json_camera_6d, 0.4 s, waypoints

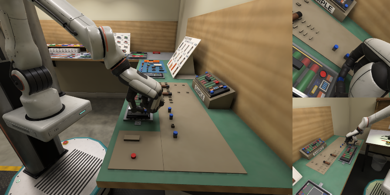R -1 64 519, -1 89 46, 100 1 1, 0, tips 24 50 154, 27 79 156, 9 64 88, -15 62 79, -32 60 72. Base. Camera 1143, 1 -89 -46
{"arm": {"position": [-0.001, 0.064, 0.519], "rotation": [0.002, -0.463, 0.886, 1.000, 0.014, 0.005], "gripper": 0.000, "thumb": [0.024, 0.050, 0.154], "index": [0.027, 0.079, 0.156], "middle": [0.009, 0.064, 0.088], "ring": [-0.015, 0.062, 0.079], "little": [-0.032, 0.060, 0.072]}, "base": [0.000, 0.000, 0.000]}

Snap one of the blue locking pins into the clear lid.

{"arm": {"position": [-0.001, 0.059, 0.517], "rotation": [0.002, -0.463, 0.886, 1.000, 0.013, 0.005], "gripper": 0.000, "thumb": [0.025, 0.056, 0.152], "index": [0.027, 0.073, 0.153], "middle": [0.009, 0.064, 0.089], "ring": [-0.014, 0.062, 0.079], "little": [-0.031, 0.059, 0.072]}, "base": [0.000, 0.000, 0.000]}
